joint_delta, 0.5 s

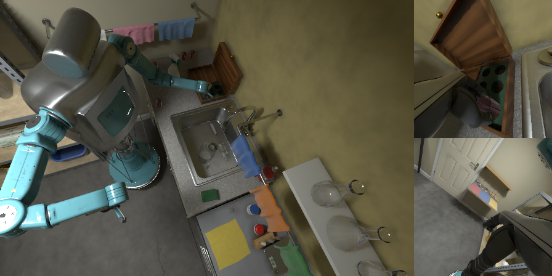R joints 115 67 -121 117 -78 115 12, 291 -402 332, 0 0 -100, -82 -58 0, 96, tips 15 -12 123, 21 106 124, 4 106 125. L joints 14 20 11 76 -19 -83 76, 401 535 64, 0 0 -100, 0 -100 0, 34, tips 14 -21 124, 22 -69 125, 4 -70 125. Torso joints 547. Base. Camera 588 -346 1278, -3 42 -91, 91 39 15

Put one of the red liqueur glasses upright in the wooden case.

L503500498496498498499507t500504500i500496500m500496500
